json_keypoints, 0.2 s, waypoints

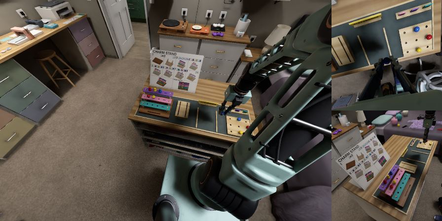R 428 -102 174, 0 0 -100, -1 -100 0, 22. Base. Camera -11 152 730, 54 13 -83, 23 -97 0
{"arm": {"points": [428.3, -101.9, 294.0, 428.5, -81.3, 173.9, 428.2, -123.6, 174.1]}, "base": [0.0, 0.0, 0.000]}

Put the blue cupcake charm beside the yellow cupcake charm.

{"arm": {"points": [436.0, -48.8, 299.5, 436.9, -38.2, 179.5, 436.8, -58.2, 179.4]}, "base": [0.1, 0.0, 0.000]}
